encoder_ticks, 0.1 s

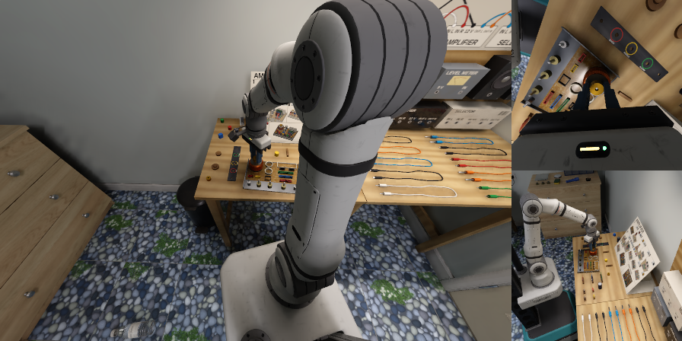R joints -2 7 121 0 52 -112, 458 16 66, 0 0 -100, 91 42 0, 25. Torso joints 305. Base. Head -14 50. Camera -2 132 552, 62 -15 -77, -24 -97 0
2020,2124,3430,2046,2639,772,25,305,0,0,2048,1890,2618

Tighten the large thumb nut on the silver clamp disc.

2021,2125,3429,2049,2640,1087,19,305,0,0,2048,1890,2618
